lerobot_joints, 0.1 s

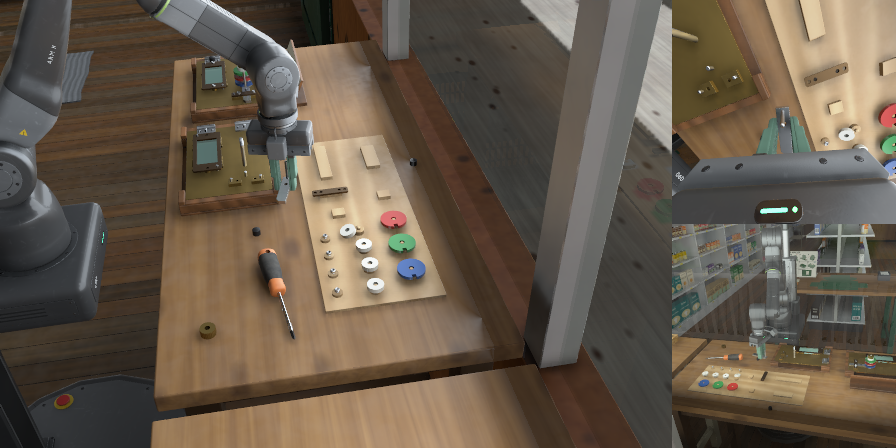R joints -11 38 93 0 48 -63, 530 24 68, 1 0 -100, 96 -28 1, 17. Torso joints 503. Base. Camera 480 -1080 815, 10 79 -61, 99 -16 -4
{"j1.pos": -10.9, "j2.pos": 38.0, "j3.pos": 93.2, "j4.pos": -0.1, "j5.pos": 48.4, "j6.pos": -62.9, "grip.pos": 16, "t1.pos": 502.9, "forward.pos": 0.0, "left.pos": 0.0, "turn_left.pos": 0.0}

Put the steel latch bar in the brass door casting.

{"j1.pos": -17.4, "j2.pos": 36.0, "j3.pos": 97.4, "j4.pos": -0.1, "j5.pos": 46.6, "j6.pos": -65.0, "grip.pos": 8, "t1.pos": 503.0, "forward.pos": 0.0, "left.pos": 0.0, "turn_left.pos": 0.0}
